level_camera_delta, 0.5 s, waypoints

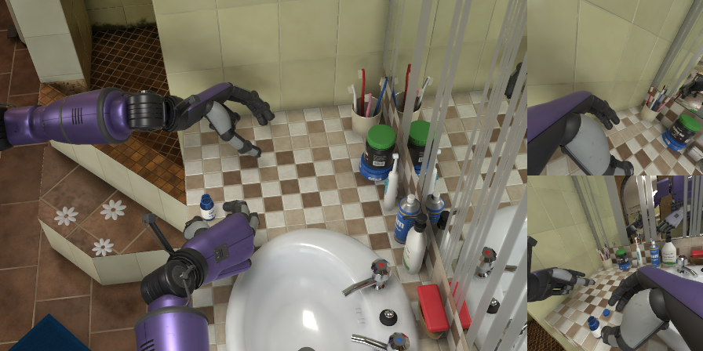R -173 1490 1037, -24 63 74, 95 0 30, 54, tips 27 42 218, 41 122 219, 11 122 219, -18 70 116, -37 68 105. L -67 1497 1316, 73 65 -19, -19 -6 -98, 100, tips 26 -18 217, 42 -145 219, 11 -145 219, -18 -70 115, -37 -68 104. Camera 2458, -3 79 62, 100 4 0

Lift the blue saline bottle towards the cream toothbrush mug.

R483542557500501500501t500500500m500500500r500500500l501500500 L648507548508454479499i500500500r500500500l500500500
